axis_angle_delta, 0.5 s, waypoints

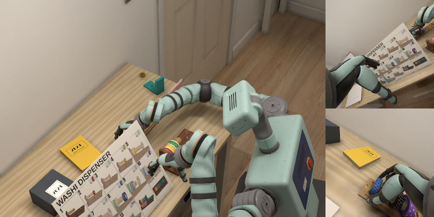R 691 -3 37, 9 34 -94, 97 -25 0, 37, tips 13 5 105, 13 73 106, 5 36 62. L 404 300 316, 0 0 -100, -100 0 0, 81, tips 13 10 103, 18 -89 104, 3 -90 105. Base. Camera 92 1209 1533, 24 -67 -70, -95 -32 -1

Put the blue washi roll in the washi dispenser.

right position: 0.0 0.0 0.0; gripper: 2.8; thumb: 0.0 0.4 -0.1; index: 0.0 -0.4 -0.1; middle: 0.0 0.0 0.0
left position: 0.0 0.0 0.0; rotation: 1.00 -0.04 0.08 0.1
base: 0.0 0.0 0.0
